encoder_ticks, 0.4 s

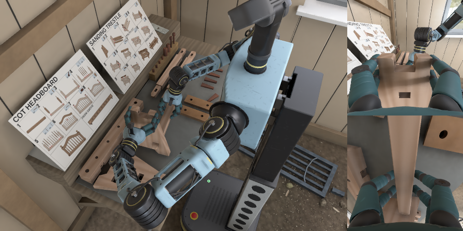R joints 24 34 -56 114 -143 82 50, 383 -69 88, 14 21 -97, -97 -15 -18, 30, tips 19 -23 130, 19 23 131, -19 21 131, -19 -25 130. L joints 60 67 -100 104 11 47 134, 410 101 253, 14 -99 -2, -99 -14 -1, 94, tips 19 53 132, 19 -56 133, -19 -61 132, -19 59 132. Torso joints 813. Base. Camera -4 702 1201, 26 -55 -80, -91 -42 0
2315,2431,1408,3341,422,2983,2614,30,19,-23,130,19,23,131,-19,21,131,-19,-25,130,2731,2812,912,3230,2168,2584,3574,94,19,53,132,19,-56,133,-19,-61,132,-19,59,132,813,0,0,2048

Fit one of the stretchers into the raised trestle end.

2300,2446,1411,3356,408,2961,2627,15,18,7,115,19,-22,103,-19,-23,102,-19,19,104,2703,2795,922,3223,2199,2576,3537,79,19,18,131,19,0,127,-19,-3,130,-19,1,128,812,0,0,2048
